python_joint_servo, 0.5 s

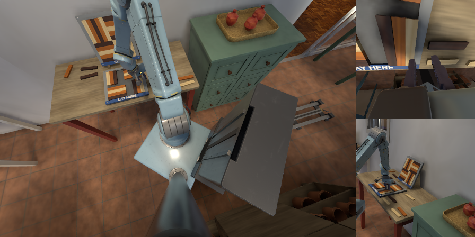R joints 45 36 26 125 -55 38 34, 415 -191 74, -9 -10 -99, -43 -89 13, 30. Torso joints 484. Camera -33 135 685, 17 -32 -93, -88 -48 0
arm.servo_j([0.786, 0.636, 0.452, 2.179, -0.953, 0.661, 0.586])
arm.gripper.move(0.030)
torso.move(0.484)

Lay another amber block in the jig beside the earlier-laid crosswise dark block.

arm.servo_j([1.134, 0.595, 0.533, 2.283, -1.036, 0.585, 0.065])
